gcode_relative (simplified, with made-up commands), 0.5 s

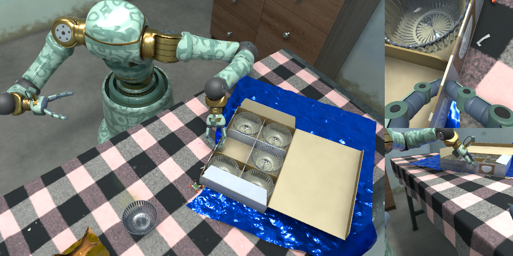R 385 -70 118, -24 97 -7, 97 24 4, 83, tips 0 -50 96, 0 49 97. L 385 378 41, 67 17 -72, -1 -97 -24, 0, tips 0 2 95, 0 -6 97. Camera 906 357 796, -60 -6 -80, -17 98 5

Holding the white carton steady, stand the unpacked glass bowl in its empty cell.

T1 G91 G1 X-0.1 Y-0.3 Z0.1
T2 G91 G1 X0.0 Y0.0 Z0.0 A0.0 B0.0 C0.0 S59.5
T2 M100 (thumb) 0.0 36.9 2.2
T2 M100 (index) 0.0 -37.1 1.0
